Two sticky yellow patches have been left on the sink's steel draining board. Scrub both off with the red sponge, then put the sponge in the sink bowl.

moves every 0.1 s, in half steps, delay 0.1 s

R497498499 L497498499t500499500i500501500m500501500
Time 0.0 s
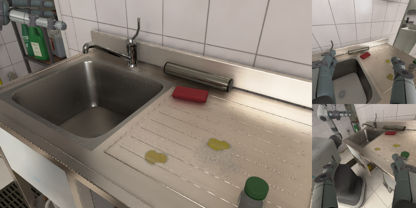C533 R508547272464538585593523530126t500425646i512574647m488574647e481595177 L439530398585525547547504412126t500575645i512426647m488426647e343583415

L508506505499502503500t500494500i500506500m500506500
L521518515500508507500t500488500i500512500m500512500
L539534528500514512500t500488500i500512500m500512500
L555548539501518516500t500490500i500511500m500511500
L566556546500520519500t500493500i500511500m500511500
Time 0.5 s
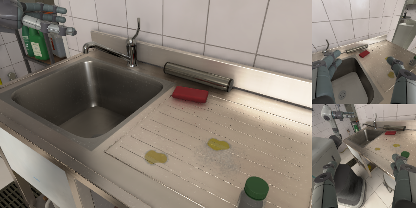C533 R508547273464538585593523530126t500425646i512574647m488574647e481595177 L448537403586532539539508408104t500561646i512440647m488440647e342587413

R499496498 L570560548500522519500t500495500i500511500m500511500
L571560550500522519500t500495500i500509500m500509500e512492511
L573560549501522521500t500494500i500504500m500504500e522484524
L575558548499522522500t500493500i500503500m500503500
L577558548499522522500t500498500i500504500m500504500
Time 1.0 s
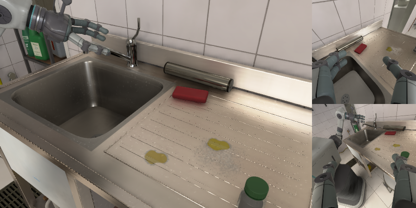C533 R508547273464538585593523530126t500425646i512574647m488574647e481594177 L467554416585548522518513402084t500552646i512451647m488451647e345584416

L579556547501522521500t500486500i500515499m500515499
L581556546500522519500t500498500i500500499m500500499e560466543
L581554543500520519500t500492499i500504500m500504500e565472544
L583552542500520519500t500504499i500493500m500493500e574470543
L585552541502520518500e579468540
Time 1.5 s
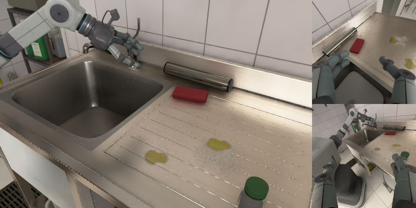C533 R508547273464538585593523530126t500425646i512574647m488574647e481595177 L489570428577563505495514401070t500545646i512457646m488457646e360576427

L585550541501518516500e586472536
L584548540501518516500
L585550539500520519500
L585548539500520519500
L584546540502518518500
